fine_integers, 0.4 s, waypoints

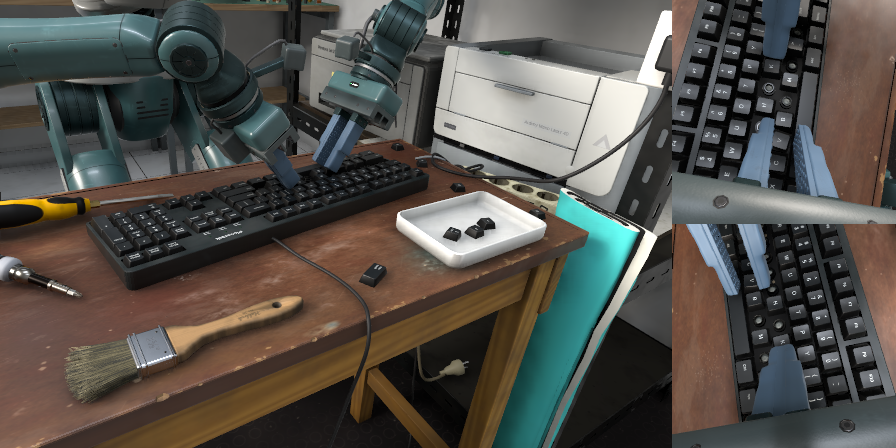R 456 -17 36, 1 57 -82, 100 -1 0, 0. L 438 68 36, -1 -56 -83, -100 5 -2, 19. Base. Camera 921 -359 289, -64 60 -49, 65 75 7
45647,-1675,3590,-18857,-18676,-5934,0,43754,6761,3648,18299,-19319,5791,1912,0,0,0

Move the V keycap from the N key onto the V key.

45643,-1690,3078,-18902,-18691,-5860,0,43818,6780,3960,18318,-19299,5776,2995,-2,-1,0
